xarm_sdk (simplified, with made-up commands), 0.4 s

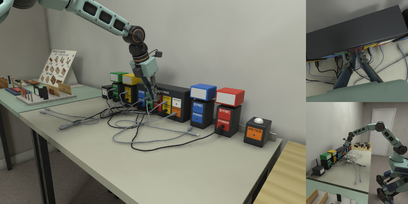R 751 8 96, 43 0 -90, 1 -100 0, 12. Base. Camera 115 -564 312, 71 65 -27, 68 -74 2
arm.set_servo_cartesian([751.4, 7.9, 95.9, 179.9, -25.6, 0.6])
arm.set_gripper_position(73)
base.move(0.0, 0.0, 0.0)

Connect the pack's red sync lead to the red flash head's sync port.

arm.set_servo_cartesian([749.0, 8.5, 96.5, 180.0, -25.3, 0.7])
arm.set_gripper_position(135)
base.move(-0.2, 0.1, 0.0)
